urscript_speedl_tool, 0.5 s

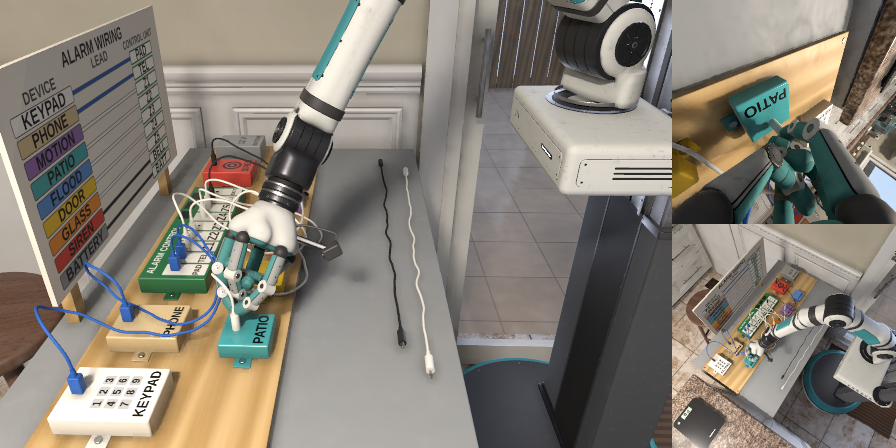R -144 466 600, -37 74 -56, -82 -55 -19, 17, tips 0 32 88, 6 -3 142, -5 -9 126, -5 4 142, 18 4 103. Base. Camera 1377, -1 49 87, 100 1 0

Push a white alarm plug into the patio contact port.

speedl(in_tool([0.002, 0.002, -0.002, 0.00, 0.00, 0.00]), a=5)
rq_move(213)
set_thumb([0.000, 0.000, 0.000])
set_index([0.043, -0.019, 0.022])
set_middle([0.000, 0.000, 0.000])
set_ring([-0.030, 0.036, 0.024])
set_little([0.000, 0.000, 0.000])
set_base([0.000, 0.000, 0.000])
